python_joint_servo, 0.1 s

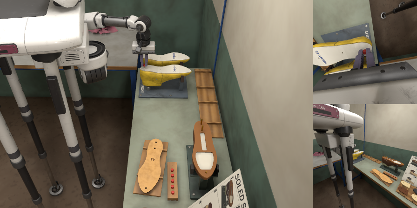R joints -108 97 74 137 -106 -96 69, 487 197 182, 0 1 -100, -98 18 0, 10. Torso joints 626. Base. Camera 345 -1068 1041, 12 73 -67, 99 -16 0
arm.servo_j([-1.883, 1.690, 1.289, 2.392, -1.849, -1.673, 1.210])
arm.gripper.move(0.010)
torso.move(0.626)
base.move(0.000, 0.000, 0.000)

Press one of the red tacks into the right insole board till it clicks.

arm.servo_j([-1.883, 1.683, 1.302, 2.397, -1.835, -1.669, 1.209])
arm.gripper.move(0.000)
